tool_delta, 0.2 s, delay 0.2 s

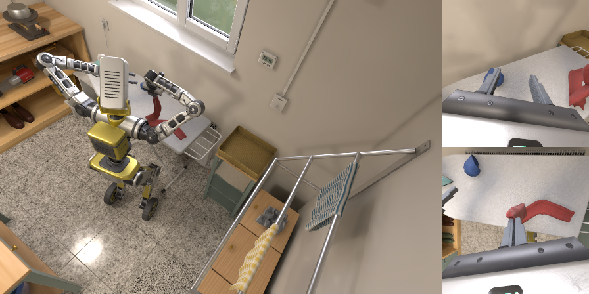R -222 1052 1104, 0 93 36, 96 10 -25, 3. L -398 1137 1327, 81 44 38, 36 14 -92, 60. Base. Camera 2195, 14 80 58, 98 -18 0

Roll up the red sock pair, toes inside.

R487531521498495511497 L500500500500500500500
